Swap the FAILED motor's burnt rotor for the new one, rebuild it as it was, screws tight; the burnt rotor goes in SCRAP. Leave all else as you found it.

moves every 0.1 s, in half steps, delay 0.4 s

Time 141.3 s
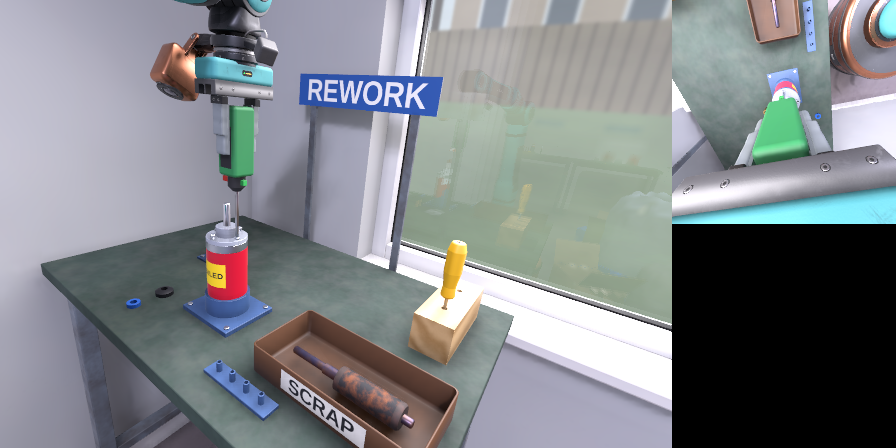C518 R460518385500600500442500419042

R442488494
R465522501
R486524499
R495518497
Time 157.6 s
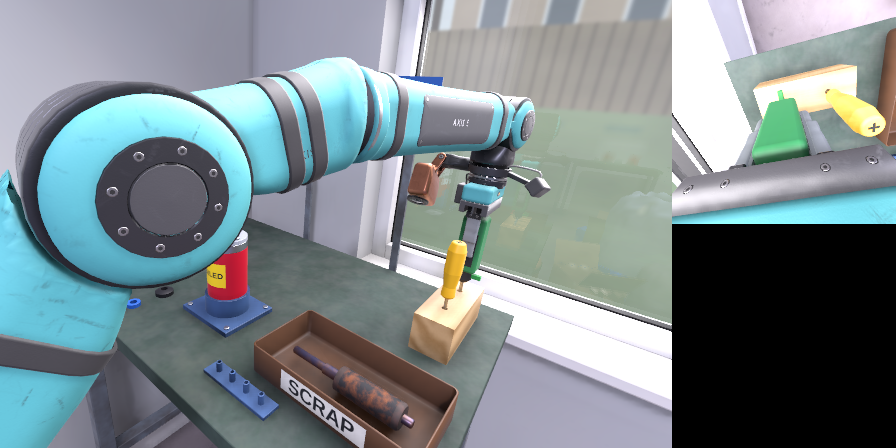C518 R567556393499600499440499420042

hold
R498498498500500500522
hold
hold
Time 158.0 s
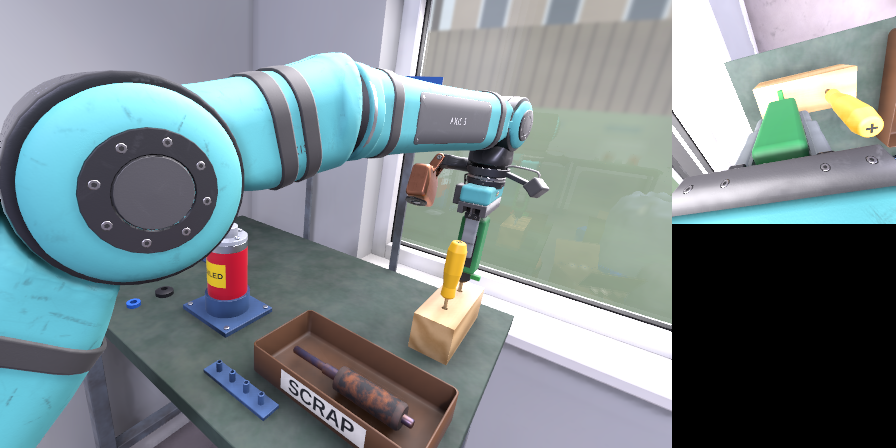C518 R567556393500600500440500420042

hold
R498488498
R498472498
R498442498
R498408498
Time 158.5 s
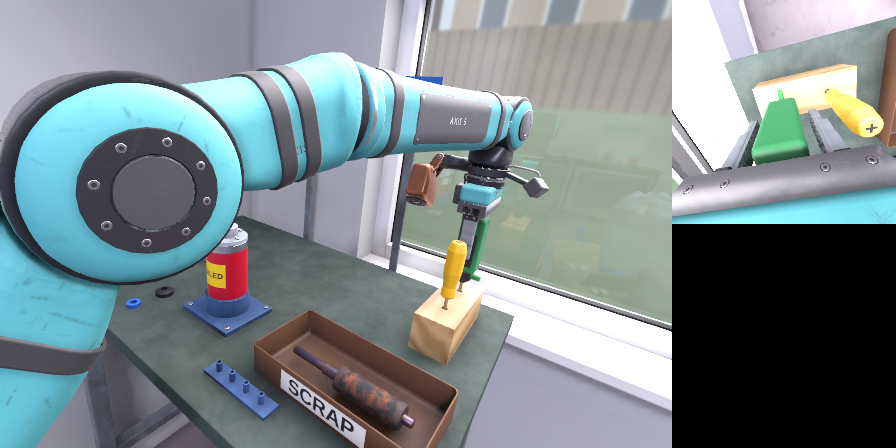C518 R567556393500600500440500420064

R499380496500504500500
R497360495500508500500
R485356495500516500500
R464358497500522500500
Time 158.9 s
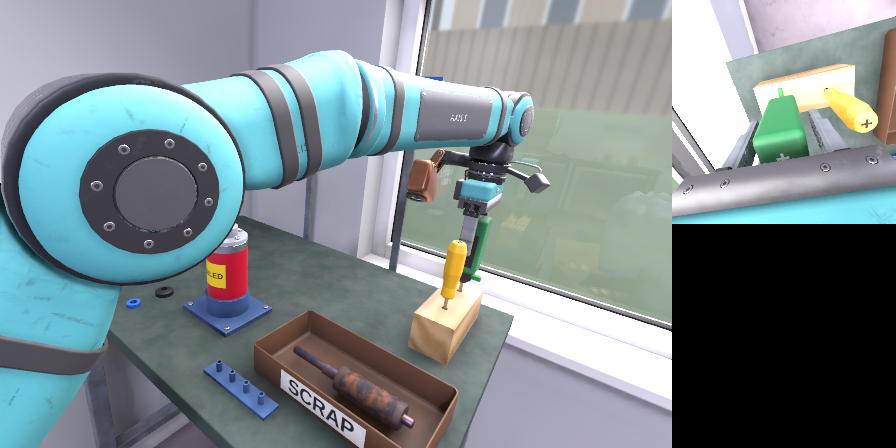C518 R567553393500600500440500420064

R433380497500528500500
R399412494500532500500
R375452493500532500500
R358484494500532500500
